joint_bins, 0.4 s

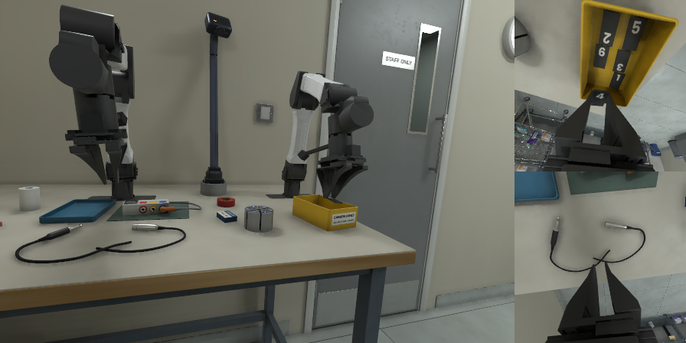R joints 7 30 65 85 85 0, 413 -241 974, -2 9 -100, -11 99 9, 17. L joints 6 10 102 55 90 15, 386 256 932, 23 -2 -97, -16 99 -5, 25. Camera 931 -104 1057, -95 28 -12, 28 96 5

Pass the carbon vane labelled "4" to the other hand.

149 134 115 122 104 146 57 130 101 148 116 98 105 72
